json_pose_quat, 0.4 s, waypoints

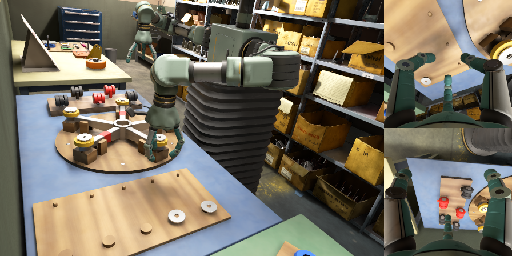R 364 -359 221, 0 0 -100, 29 96 0, 142, tips 0 -82 147, 71 41 147, -71 41 147. L 489 396 121, 1 -1 -100, 14 -99 1, 56, tips 0 37 147, 31 -18 147, -31 -18 147. Base. Camera 710 1035 523, -40 -81 -42, -91 39 12
{"right": {"position": [0.364, -0.359, 0.221], "rotation": [0.000, -0.148, -0.989, 0.000], "gripper": 0.142, "thumb": [0.000, -0.082, 0.147], "index": [0.071, 0.041, 0.147], "middle": [-0.071, 0.041, 0.147]}, "left": {"position": [0.489, 0.396, 0.121], "rotation": [0.005, 0.998, 0.069, 0.004], "gripper": 0.056, "thumb": [0.000, 0.037, 0.147], "index": [0.031, -0.018, 0.147], "middle": [-0.031, -0.018, 0.147]}, "base": [0.000, 0.000, 0.000]}

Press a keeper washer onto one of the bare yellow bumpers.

{"right": {"position": [0.364, -0.359, 0.222]}, "left": {"position": [0.484, 0.558, 0.060], "rotation": [-0.001, 0.998, 0.069, 0.000], "gripper": 0.057, "index": [0.032, -0.019, 0.147], "middle": [-0.032, -0.018, 0.147]}}
